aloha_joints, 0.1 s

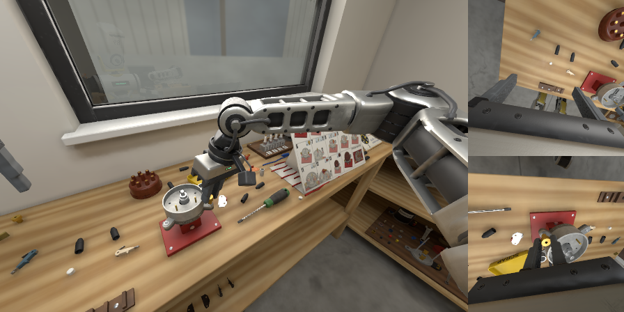R joints 106 37 -98 111 -79 70 -135, 416 -58 128, 11 28 -95, -49 85 19, 19. L joints 138 58 -117 101 -64 100 59, 400 300 243, 0 -1 -100, 33 -94 1, 110. Torso joints 376. Base. Head -18 31. Camera 126 -28 413, 82 -26 -51, -31 -95 0
[2.409, 1.020, -2.041, 1.770, -1.110, 1.748, 1.026, 1.00, 1.849, 0.647, -1.706, 1.943, -1.377, 1.220, -2.359, 0.17, 0.376, 0.000, 0.000, 0.000, -0.311, 0.540]

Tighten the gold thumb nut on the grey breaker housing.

[2.409, 1.020, -2.041, 1.770, -1.110, 1.748, 1.026, 1.00, 1.871, 0.649, -1.736, 1.939, -1.351, 1.194, -1.924, 0.00, 0.377, 0.000, 0.000, 0.000, -0.311, 0.540]
